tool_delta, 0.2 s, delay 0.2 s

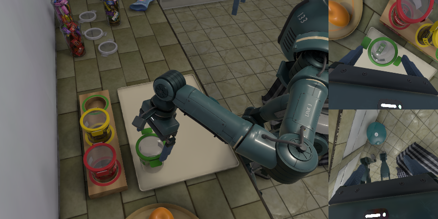R 321 578 1062, 0 100 0, 48 0 88, 110. L -37 636 409, -24 96 -13, -56 -3 82, 110. Base. Camera 772, 0 77 64, 100 0 0

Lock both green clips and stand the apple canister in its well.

L500500499493521526500 B500500500
